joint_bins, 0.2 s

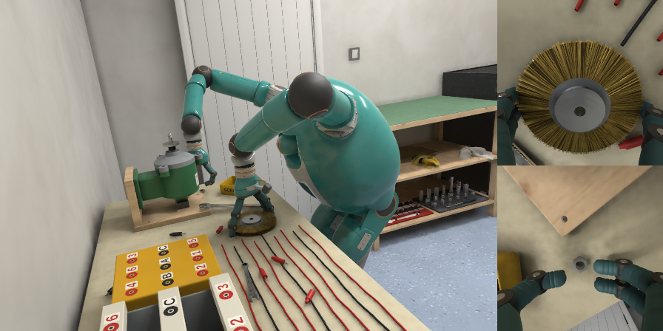R joints 138 59 -117 114 105 -59 107, 461 -134 827, 0 -1 -100, 82 -58 0, 30, tips 0 -24 129, 12 23 130, -12 23 131. L joints 132 82 -116 135 -90 62 105, 376 226 811, 0 0 -100, 86 50 0, 126, tips 0 81 142, 12 -80 143, -12 -79 144. Torso joints 379. Base. Camera 613 1166 1282, -25 -92 -29, -95 29 -12

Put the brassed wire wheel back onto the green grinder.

128 128 128 128 128 128 128 60 128 128 128 128 128 128 128 128 128 130 129 129 129 130 130 127 255 128 128 128 128 128 128 128 128 128 128 128 128 128
